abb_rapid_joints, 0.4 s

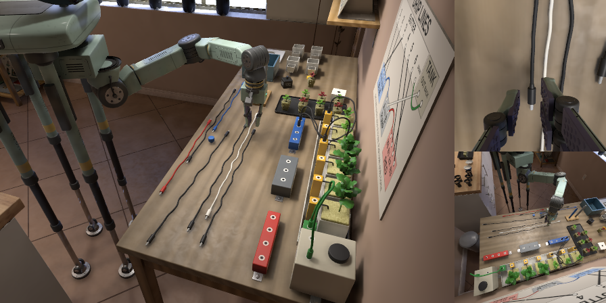R joints -31 104 81 87 79 101 53, 761 -128 73, 2 3 -100, -93 37 0, 21. Torso joints 591. Base. Camera 610 -1104 724, 4 78 -63, 100 -6 -1
MoveAbsJ [-30.7,103.5,80.6,87.0,78.5,100.8,53.4], vmax, fine, tool0;
g_MoveTo 21.4;
Set_torso [590.9];
Set_base [0.0,0.0,0.0];

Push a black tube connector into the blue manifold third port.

MoveAbsJ [-32.1,101.9,81.9,88.4,79.8,99.5,54.4], vmax, fine, tool0;
Set_base [0.0,0.2,0.0];
